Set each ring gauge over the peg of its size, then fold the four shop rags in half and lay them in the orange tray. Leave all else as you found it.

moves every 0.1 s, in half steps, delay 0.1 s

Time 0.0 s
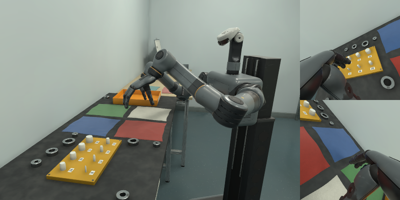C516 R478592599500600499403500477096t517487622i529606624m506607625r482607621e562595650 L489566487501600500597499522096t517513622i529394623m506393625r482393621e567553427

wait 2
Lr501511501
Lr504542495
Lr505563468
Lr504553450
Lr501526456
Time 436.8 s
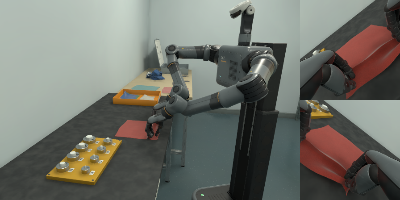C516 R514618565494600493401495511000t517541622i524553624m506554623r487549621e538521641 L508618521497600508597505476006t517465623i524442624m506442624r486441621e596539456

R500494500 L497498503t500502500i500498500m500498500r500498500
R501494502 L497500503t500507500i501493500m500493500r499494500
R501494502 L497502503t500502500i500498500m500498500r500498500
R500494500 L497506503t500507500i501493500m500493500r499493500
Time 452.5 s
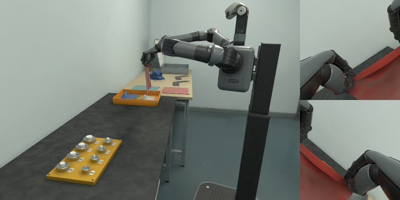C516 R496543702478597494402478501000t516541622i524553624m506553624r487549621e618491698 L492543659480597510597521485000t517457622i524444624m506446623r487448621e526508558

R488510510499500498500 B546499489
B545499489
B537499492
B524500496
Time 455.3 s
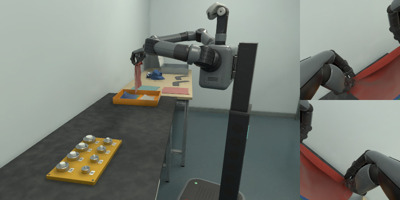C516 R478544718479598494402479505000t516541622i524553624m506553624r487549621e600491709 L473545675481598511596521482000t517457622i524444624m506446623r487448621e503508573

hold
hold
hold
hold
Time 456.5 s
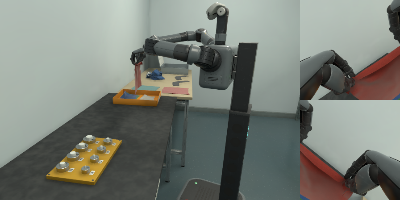C516 R478545718479598494402479505000t516541622i524553624m506553624r487549621e600491709 L473545675481598511596521482000t517457622i524444624m506446623r487448621e503508573

hold
hold
hold
hold
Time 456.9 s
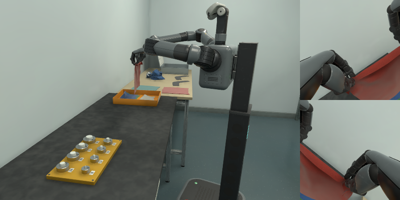C516 R478545718479598494402479505000t516541622i524553624m506553624r487549621e600491709 L473545675481598511596521482000t517457622i524444624m506446623r487448621e503508573

hold
hold
hold
hold
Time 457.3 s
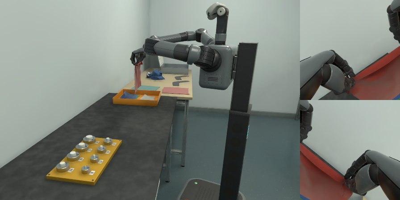C516 R478545718479598494402479505000t516541622i524553624m506553624r487549621e600491709 L473545675481598510596521482000t517457622i524444624m506446623r487448621e503508573

hold
hold
hold
hold
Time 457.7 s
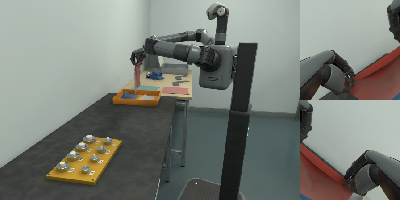C516 R478545718479598494402479505000t516541622i524553624m506553624r487549621e600491709 L473545675481598510596521482000t517457622i524444624m506446623r487448621e503508573

hold
hold
R504506501 L504506499
R509516502 L506512500
R513524503 L511518503
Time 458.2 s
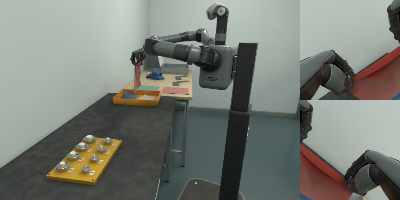C516 R479545718479598494402479505000t516541622i524553624m506553624r487549621e600491709 L473545675481598511596521482000t517457622i524444624m506446623r487448621e503508573

R515528502 L516522504
R517530502500502500500 L517524502500502500500
R517532502 L515524502
R515532502 L513524501
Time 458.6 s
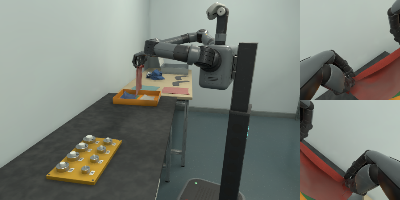C516 R482552719479598494402479506000t516541622i524553624m506553624r487549621e603492710 L476550675481598511596521481000t517457622i524444624m506446623r487448621e503510573

R513534503 L513524501
R509534502 L507528502
R502534501e494502500 L501534502
R494534502 L494534500
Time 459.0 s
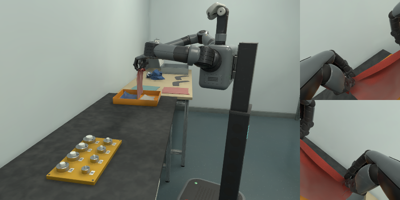C516 R484559719479598494402479506000t516541622i524553624m506553624r487549621e605494712 L478556676481598511596521481000t517457622i524444624m506446623r487448621e503513574

R486532502502500501500 L487532499501502502500
R480530501 L482528501
R476524503501502504500 L478526502501500502500e501506502
R474524505 L474522503501500504500
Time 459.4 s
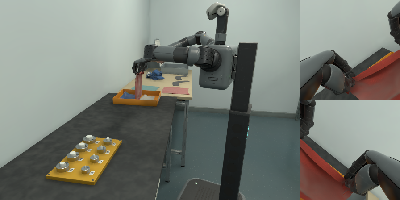C516 R480566720478597495403478506000t516541622i524553624m506553624r487549621e599496711 L475564676480597511596522480000t517457622i524444624m506446623r487448621e502517574

R476524504499500504500 L474522503501500504500
R474520505 L474522503
R474524505501500502500 L474524503501500502500
R474522503501500504500 L476522503501500504500
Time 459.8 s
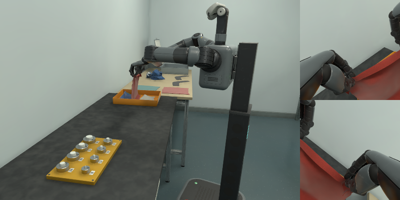C516 R474572720476597494403476506000t516541622i524553624m506553624r487549621e593501710 L469569677478597511595524480000t517457622i524444624m506446623r487448621e503519575

R478520504 L478520502
R484514502 L484514500501500502500
R488508501501500502500 L490510501
R494504502 L496504499501500502500
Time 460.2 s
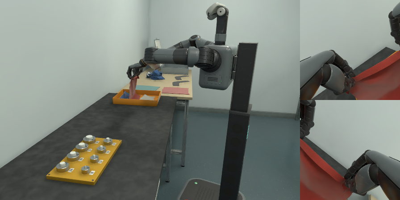C516 R471575721474597495403475506000t516541622i524553624m506553624r487549621e590504710 L465572678477597512595525480000t517457622i524444624m506446623r487448621e503521576

hold
L499500498
hold
hold
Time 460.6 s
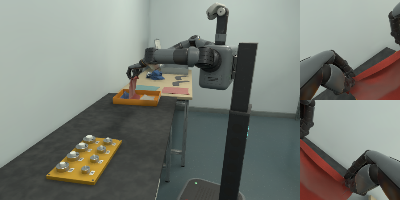C516 R470575721474596495404474506000t516541622i524553624m506553624r487549621e589504709 L465572678476596512595526480000t517457622i524444624m506446623r487448621e503522576

hold
hold
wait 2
R494506502 L494506500
R486516502501500502500 L486514502501500502500
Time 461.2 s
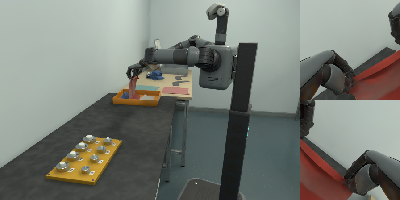C516 R470576721474596495404474506000t516541622i524553624m506553624r487549621e589505709 L464573678476596512595526481000t517457622i524444624m506446623r487448621e503522576

R476526504 L476524503
R471530506501500504500 L470530504501500504500
R470530504 L470532504e505512511
R470530504501500504500 L472532504501500504500
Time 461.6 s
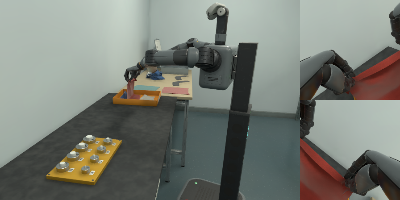C516 R465581722472596495404472505000t516541622i524553624m506553624r487549621e585510708 L459578678474596512594528481000t517457622i524444624m506446623r487448621e504525577

R471530506499502504500 L472530504
R471532506499502504500 L471532502501500504500
R471532506501500504500 L469530502501500504500
R471532506501500504500 L470532504503500503500
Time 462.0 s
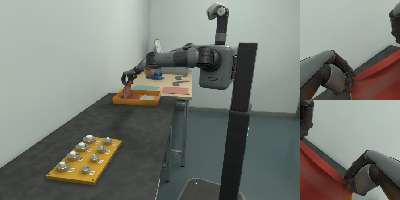C516 R458588723470595495405470506000t516541622i524553624m506553624r487549621e579519705 L453585679472595512593530481000t517457622i524444624m506446623r487448621e505528579

R474534505 L476534503
R484536502 L484538502
R500534500500500494500 L498536499498500494500
R515530500501500487500 L514536498496500487500
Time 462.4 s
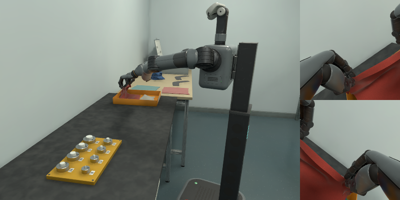C516 R454596723469595495405469506000t516541622i524553624m506553624r487549621e573530701 L448593680472595513593530481000t517457622i524444624m506446623r487448621e508533582

R522528498500500484500 L524532497498500484500e502504501
R528526496500500484500 L528530496498500486500
R530524496500500485500i499486494e506482507 L530528496496500487500
R532524495500500485500e507484509 L532528495496500487500
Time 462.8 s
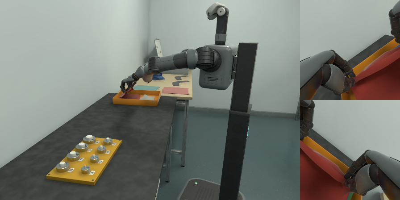C516 R460603723481598494402482506000t516541622i524553624m506553624r487549621e573529701 L454601679484598511596518481000t517457622i524444624m506446623r487448621e509536583

R532522495498500486500m500493497e508488508 L534528495496500487500
R532522497499500488500e511490509 L532526495497500488500
R530520496501500487500e508492508 L530524496499500488500
R528520494501500487500t504521491 L528522496499500488500
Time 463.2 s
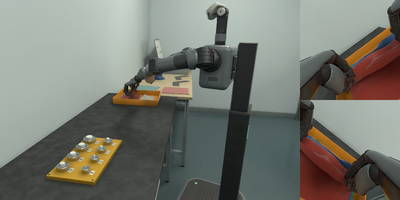C516 R466607722490599494401490506000t516541622i524553624m506553624r487549621e574527702 L461606678492599509598510480000t517457622i524444624m506446623r487448621e509537583

R522516496500500492500 L522518496497500490500
R514510498498500494500r500499500 L516514498498502494500
R508504500
L502500499499500498500
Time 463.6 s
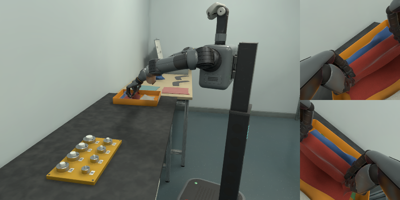C516 R471610721496600493400496506000t516541622i524553624m506553624r487548621e576527703 L465610678498600508598504480000t517457622i524444624m506446623r487448621e509538582

hold
hold
L499500498
hold
hold
L499500498
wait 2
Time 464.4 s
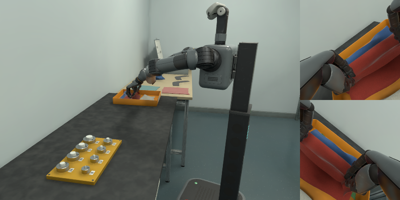C516 R471610721496600493400496506000t516541622i524553624m506553624r487548621e576527703 L465610678498600508598503480000t517457622i524444624m506446623r487448621e509539582

hold
R504502499501500498500 L504502499499500498500
R508504500500500494500 L508504498499500496500
R512506499500500492500 L513508496498500492500
R514510498499500490500 L517510495497498490500
R513512501500500492500 L515514496497498490500
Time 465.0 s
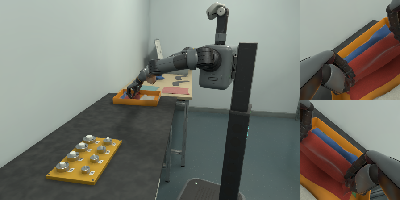C516 R472611721500600493400500506000t516541622i524553624m506553624r487548621e576527703 L467611677501600507598500480000t517457622i524444624m506446623r487448621e509539582

R508516500500500492500 L510518497500500492500
R502520501500500494500 L503520497
R499518502 L499520498499500496500
R496516501499500498500 L498516499
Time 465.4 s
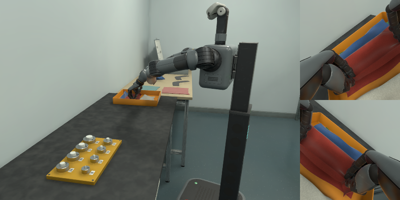C516 R474614721505600493400506506000t516541622i524553624m506553624r487548621e574528702 L469614677507600506598494480000t517457622i524444624m506446623r487448621e510541582

R499510502 L498510499
R501506502
hold
L498500499
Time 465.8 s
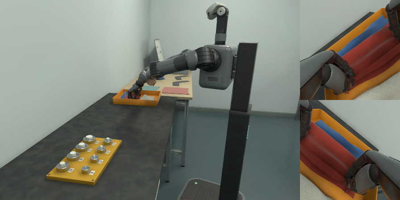C516 R474617721506600492400507506000t516541622i524553624m506553624r487548621e573531700 L469617677508599506598493480000t517457622i524444624m506446623r487448621e511542583

hold
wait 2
Rt503515494i499490496m500496498r500502500 Lt502486494i499510496m500503499r500499500
Rt501504499i500498499m500501499r499507500 Lt500499500i500502499m500498501r500495500
Rt500493501i501506500m500506500r499513501 Lt500508502i500497501m500495502r499492500
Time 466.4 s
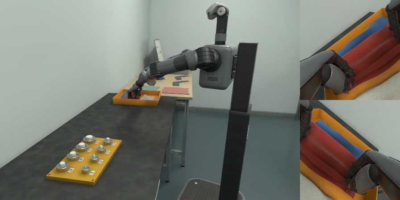C516 R474617721506600492400507506000t516541622i524553624m506553624r487549621e573531700 L469617677508600506598493481000t517457622i524444624m506445623r487448621e511542583

R499498502t500492501i501507500m500507500r499510500 Lt500510502i500496500m500494501
Rt501491502i501506500m500506501 Lt500510502
Rt500496501i500503501m500503501 Lt500505501i500498500m500498500
Rm500501500r500501500 Lt500501500
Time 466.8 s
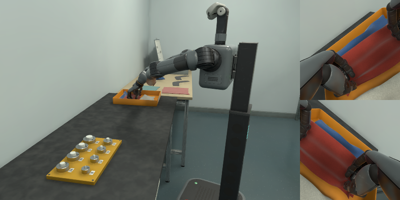C516 R474617721506600493400507506010t517533624i525560624m506560624r486560621e573531700 L469617677508600506598493481011t517467624i525440624m506440624r486440621e511542583

Rt500498500i500502500m500503500r500503500 Lt500502499i500497500m500498500r500497500
Rm500504500r500504500 Lt500502500m500497500r500496500
hold
Rm500502500
Rt500498500i500502500m500502500r500502500 Lt500503500i500497500m500497500r500497500
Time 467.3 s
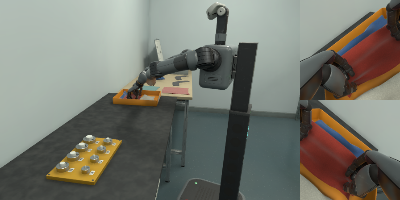C516 R474617721506600493400507506015t517531624i525562625m506563624r486563621e573531700 L469617677508600506598493481016t517469624i525437624m506437624r486437621e511542583

Rt500497500i500503500m500503501r500503500
Rm500504501r500502500
L498500501
Rt500498500i500502500m500504500r500502500 Lt500502500i500498500m500498500r500499500
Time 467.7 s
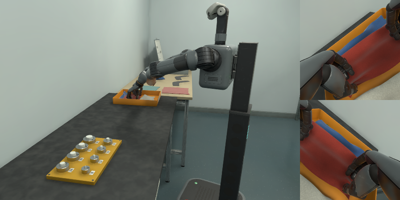C516 R474617721506600493400507506021t517528624i525565625m506566625r486566621e573531700 L469617677508600506598493480021t517472624i525434624m506435624r486434621e511542583

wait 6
Rm500500501
hold
hold
R499488498t500499500i500501500m500501500r500501500 L500486500t500501500m500499500r500499500
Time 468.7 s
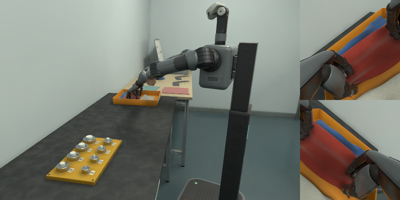C516 R474617721506600493400507506024t517527624i525567625m506568625r486568621e573531700 L469617677508600506598493480024t517473624i525433624m506433624r486433621e511542583

R499474498t500498500i500503500m500502500r500502500 L500472500t500503500i500498500m500497500r500497500
R500458500t500497500m500502500r500502500 L500458500e487474491
R500450500 L502450499i500497500r500497500e486468494
R502446501501500502500t500496500i500503500m500503500r500503500 L501446498501500502500t500503500i500497500m500497500r500497500
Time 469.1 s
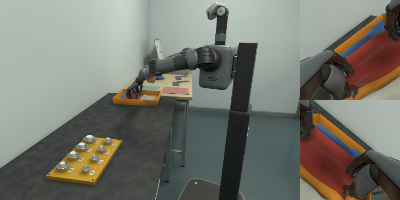C516 R473610721506600493400507506028t516525624i526569625m506570625r485569621e574528702 L468610677508600506598493481029t517476624i526431624m506430624r485431621e509539582

R506446500501498504500t500498500i500502500m500501500r500502500e519456517 L505446496501500504500
R509446502499498504500t500496500i500504500m500504500r500505500 L505448496501500504500t500504500i500496500m500496500r500496500
R509446502499500504500t500499500i500501500m500501500r500502500 L505446496500500506500i500498500m500498500r500498500
R509450502500500506500t500495500i500505500m500505500r500505500 L507450496500500506500t500505500i500496500m500496500r500496500
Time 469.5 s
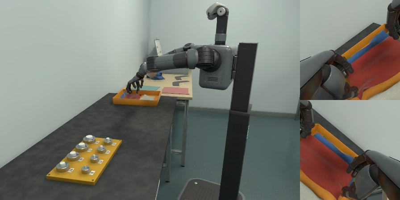C516 R475599721503600493400504505035t516521624i526572625m506573625r485573621e578519705 L469599676505600507598496480035t517479624i526427624m506427624r485427621e506533579

R509456502t500498500i500501500m500501500r500501500 L507454496501500504500t500502500i500498500m500498500r500498500
R508466500499500504500t500495500i500504500m500504500r500504500 L505466496501500502500t500504500i500496500m500496500r500496500
R504474499 L501478496501500502500e495482495
R502488499 L499488498t500502500
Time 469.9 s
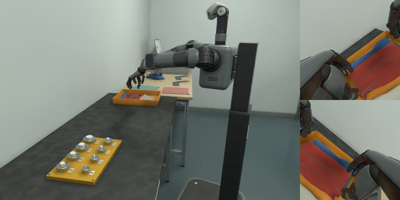C516 R476590722499600493400500505041t516518624i526576625m506576625r485576621e583514708 L470590675502600507598500481043t517483624i526424624m506423624r485423621e504529576

R500496500
L500500500
hold
R502498499t501499500i500502500m500502500r500501500 L501500498t500502500i500498500m500498500r500498500
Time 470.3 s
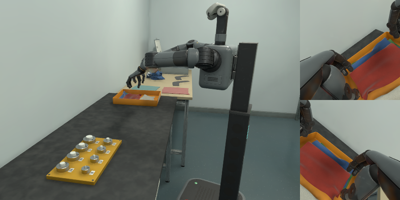C516 R476589722500600493400500505045t516516624i526577625m506577625r485578621e584513708 L470589675501600507598500480045t517484624i526422624m506422624r485422621e504527576

R509494495500502500500t501498500r500502500 L508494492
R518488491501504502500t500499500r500501500e521472507 L514488482501502502500t500503500i500498500m500498500r500498500
R531482485501506504500t500496500i500504500m500504500r500504500 L520484474501504504500t500504500i500496500m500496500r500496500
R539478483501506504500t500498500i500502500m500502500r500502500 L526480466501504502500t500503500i500498500m500498500r500498500
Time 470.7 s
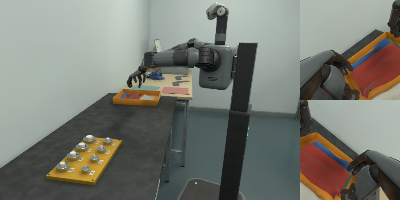C516 R480587720498600493400498508049t517514624i527579625m506580625r484580621e589508710 L473587672500600508598502479051t516487624i527420624m506420624r484420621e502526572

R543478482501506502500t500493500i501506500m500506500r499507500 L530476465501504502500t500506500i501494500m500494500r499494500
R543478482501506502500t500498500i500502500m500502500r500502500 L528476465501506502500t500502500i500498500m500498500r500498500
R542480480501506502500t500493500i501507500m500506500r499506500 L526478466501506502500t500507500i501493500m500493500r499493500
R540480481501508502500t500498500i500502500m500502500r500501500 L526478466501504504500t500502500i500498500m500498500r500498500
